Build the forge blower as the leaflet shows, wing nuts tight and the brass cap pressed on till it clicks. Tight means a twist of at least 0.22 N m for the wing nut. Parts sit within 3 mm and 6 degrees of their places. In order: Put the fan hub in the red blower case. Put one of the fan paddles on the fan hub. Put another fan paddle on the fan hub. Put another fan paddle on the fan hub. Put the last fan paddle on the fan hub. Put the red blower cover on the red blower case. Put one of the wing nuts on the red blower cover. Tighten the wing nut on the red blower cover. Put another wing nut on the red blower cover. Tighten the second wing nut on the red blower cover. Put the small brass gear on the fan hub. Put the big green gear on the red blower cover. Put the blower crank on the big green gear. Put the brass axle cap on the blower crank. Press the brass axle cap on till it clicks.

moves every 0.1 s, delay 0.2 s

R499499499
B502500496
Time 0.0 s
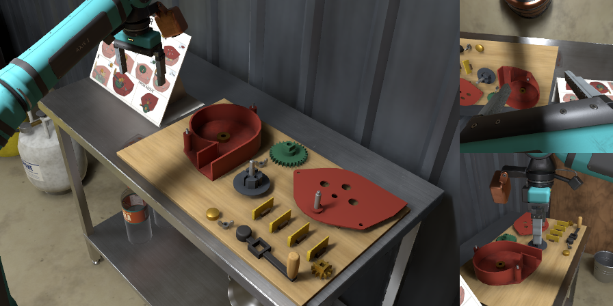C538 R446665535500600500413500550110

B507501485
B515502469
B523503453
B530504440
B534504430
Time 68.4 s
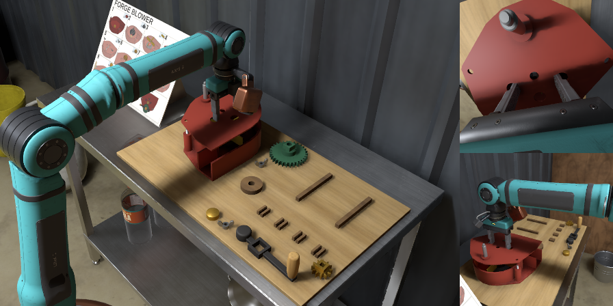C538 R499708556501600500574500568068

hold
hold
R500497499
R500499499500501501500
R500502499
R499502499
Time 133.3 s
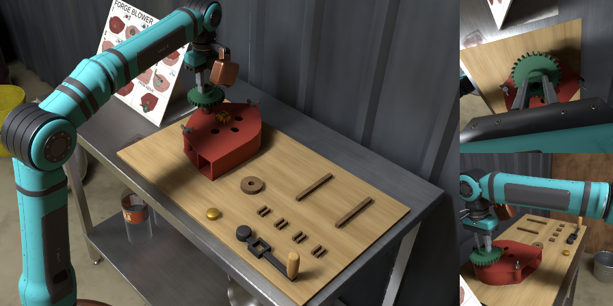C538 R484699572500600500573500568025

R500510499
R500506499
R500503499
R500503499
R500503499
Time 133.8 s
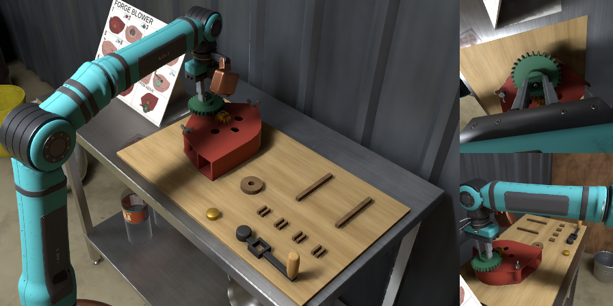C538 R484705572500600500573500568025

R500503499
hold
hold
hold
R500499499500500500512
hold
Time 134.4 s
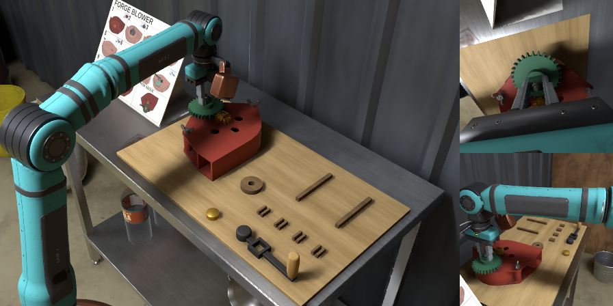C538 R484707572500600500573500568025

hold
hold
R499499498
hold
hold
hold
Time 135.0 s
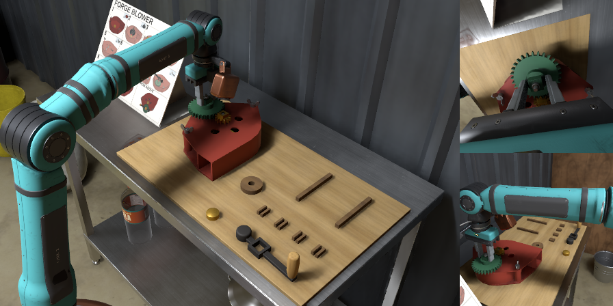C538 R484707572500600500573500568037

R500489499
R500480497
R503473486
R507476472500500499503
R512487455499501499500
R515500445
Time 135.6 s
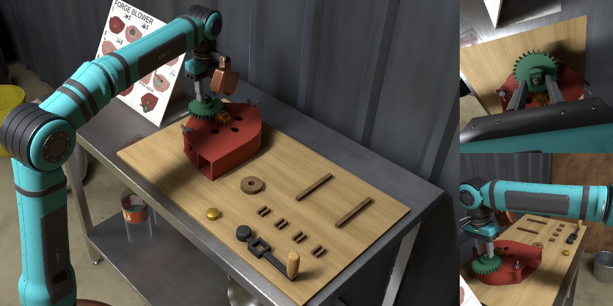C538 R484701570500600500573500568037

R517510439498501499500
R517512437498501498503
R517513437
R517513437498501498500
R517513438
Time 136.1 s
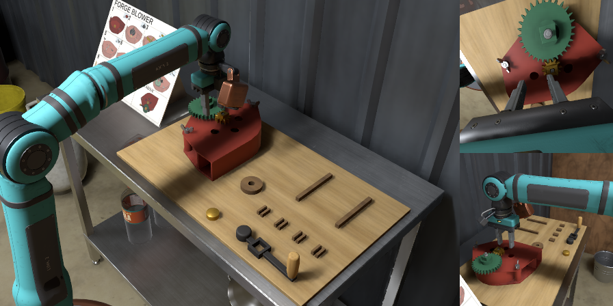C538 R491702546502600498574500567043

R517513438498501499503
R516512437498501499500
R517513437498501498500
R517512438498501498500
R517513438498501498503
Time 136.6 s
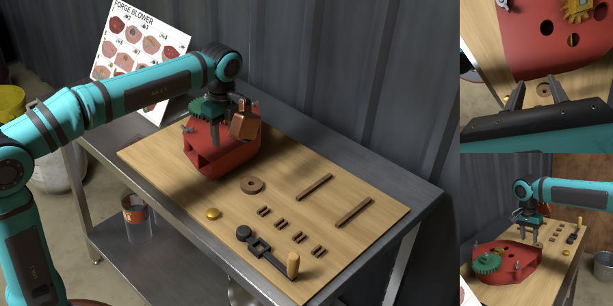C538 R499709519503600496575500566046

R517513438498501498500
R517513438498501498500
R517513438497501498500
R517513438497501498503
R517513438
